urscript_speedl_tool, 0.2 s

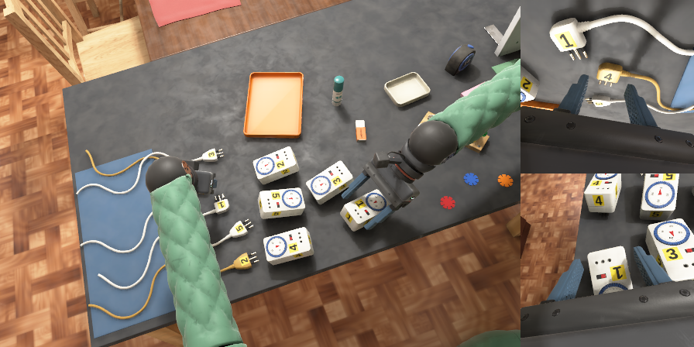R 137 866 360, -65 67 -37, -49 0 87, 75. L -228 891 455, 7 91 41, -99 0 17, 54. Camera 928, -8 88 47, 100 9 0

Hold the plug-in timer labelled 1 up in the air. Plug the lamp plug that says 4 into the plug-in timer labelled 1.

speedl(in_tool([-0.030, 0.001, 0.080, 0.05, 0.04, -0.01]), a=5) # right
rq_move(81) # right
speedl(in_tool([0.012, -0.002, 0.056, 0.00, 0.00, -0.02]), a=5) # left
rq_move(130) # left
